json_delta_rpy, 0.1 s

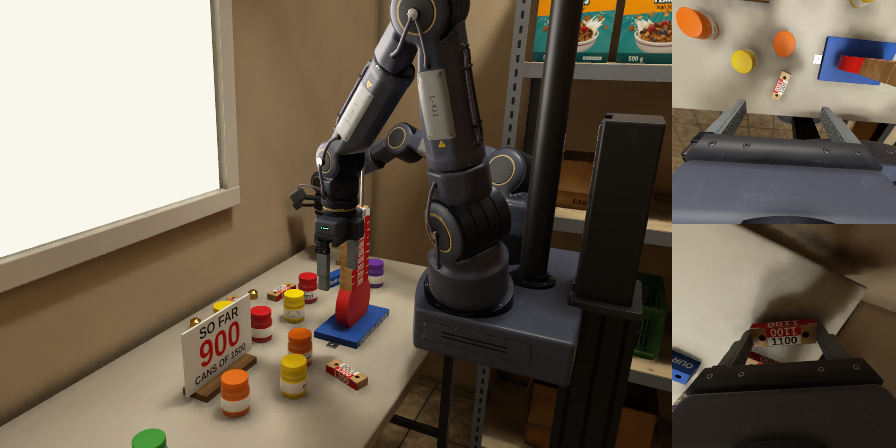R 645 -371 28, 0 0 -100, 45 -89 0, 89. L 301 199 222, 0 0 -100, 0 -100 0, 107. Base. Camera -144 1068 626, 44 -85 -30, -88 -47 1

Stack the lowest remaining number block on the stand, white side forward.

{"right": {"position": {"x": -1.0, "y": 2.2, "z": 17.3}, "grip": 0.76}}
